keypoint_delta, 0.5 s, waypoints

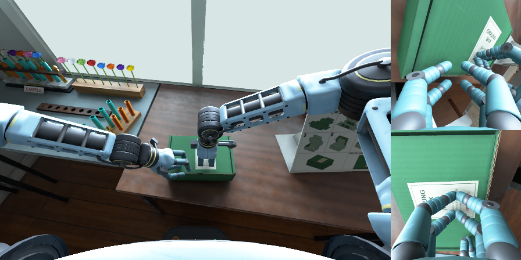R 37 541 259, 0 100 3, -2 3 -100, 0, tips 19 -5 130, 19 6 130, -19 5 130, -19 -6 130. L -44 532 220, 61 78 11, 71 -60 37, 14, tips 18 16 131, 19 -14 131, -19 -15 131, -19 15 131. Base. Head 0 54. Camera 634, 0 81 59, 100 0 0

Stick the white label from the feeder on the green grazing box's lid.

R500503477501501498501501498t500510496i500485493m500484492r500518492 L500501500504496502496503498t500501500i500494502m500500500r500500500 B500500500
